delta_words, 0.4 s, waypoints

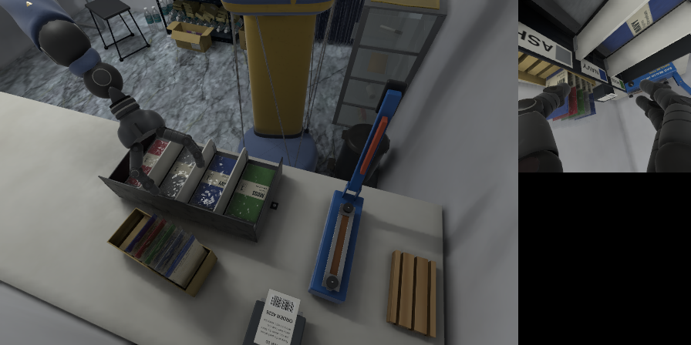R -239 561 359, 48 72 -50, 85 -24 47, 114, tips 0 -69 177, 15 68 178, -15 67 178. Base. Camera 756, -4 84 54, 100 5 0

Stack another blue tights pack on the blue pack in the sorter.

R left 65 down 8 near 79 tipnear 19 ccw 17 tipright 7 open 1t500499500i500500500m500500500 B500500500
